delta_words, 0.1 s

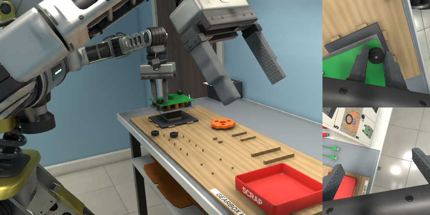R 108 89 403, 41 83 -38, -68 0 -73, 110. L -25 272 1083, 0 100 0, -97 0 26, 25. Base. Camera 378, -2 27 96, 100 8 0

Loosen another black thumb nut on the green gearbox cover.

R right 0 tipaway 0 L right 0 ccw 30 close 10
